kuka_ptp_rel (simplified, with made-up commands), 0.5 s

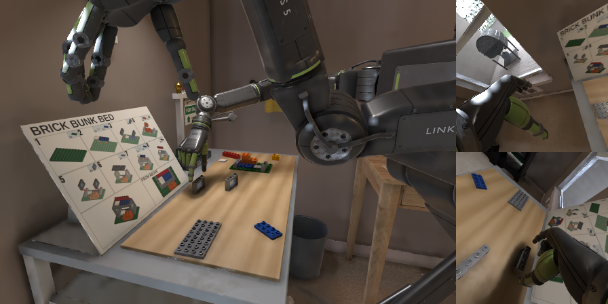R joints 88 58 -102 75 127 -55 -64, 535 -317 69, 1 1 -100, 41 91 1, 56, tips 15 -2 124, 15 95 125, 7 44 74, -10 40 66, -21 39 59. L joints 75 -23 16 84 -31 -116 -13, 581 134 338, 0 0 -100, -100 0 0, 96, tips 15 12 123, 21 -106 124, 4 -106 125, -13 -107 122, -28 -104 102. Torso joints 344. Base. Camera 510 443 348, -9 -96 -27, -100 9 0

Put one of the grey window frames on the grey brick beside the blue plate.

R: PTP_REL {A1 -3.36, A2 -0.80, A3 0.77, A4 -1.29, A5 0.47, A6 1.46, A7 -2.51}
R: GRIP(34.3)
R: SET_thumb({thumb_x 0.0, thumb_y 15.3, thumb_z 0.0})
R: SET_index({index_x -0.1, index_y -14.1, index_z 0.4})
L: PTP_REL {A1 0.01, A2 0.00, A3 0.00, A4 -0.06, A5 0.01, A6 0.03, A7 0.02}
